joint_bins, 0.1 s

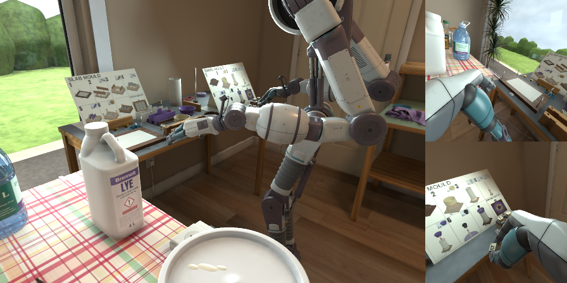R joints -40 3 26 129 13 -29 70, 292 -435 825, 67 29 -69, 40 -92 -1, 7, tips 22 38 153, 24 75 155, 9 56 79. L joints -28 -2 18 131 14 -36 50, 398 321 853, 62 -39 -69, -60 -80 -9, 119, tips 21 14 152, 30 -130 154, 6 -130 154. Torso joints 566. Base. Camera -160 1264 1304, 39 -83 -40, -91 -42 1

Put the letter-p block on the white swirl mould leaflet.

134 128 125 123 131 135 129 0 128 128 128 128 128 128 128 128 128 128 128 128 128 128 128 128 255 128 128 128 128 128 128 128 128 128 128 128 128 128
